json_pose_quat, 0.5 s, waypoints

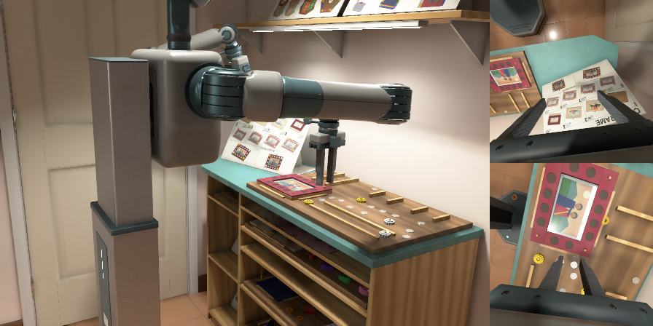R 565 -20 76, -1 0 -100, 99 15 0, 41. L 525 465 313, 30 -1 -95, 1 100 0, 128. Base. Camera -429 -1198 524, 48 84 -25, 87 -50 2
{"right": {"position": [0.565, -0.020, 0.076], "rotation": [0.003, -0.653, -0.757, 0.001], "gripper": 0.041}, "left": {"position": [0.525, 0.465, 0.313], "rotation": [0.150, 0.003, 0.989, -0.002], "gripper": 0.128}, "base": [0.000, 0.000, 0.000]}

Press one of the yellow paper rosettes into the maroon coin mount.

{"right": {"position": [0.641, -0.113, 0.065], "rotation": [0.001, -0.615, -0.789, 0.002]}, "left": {"position": [0.525, 0.466, 0.313]}}
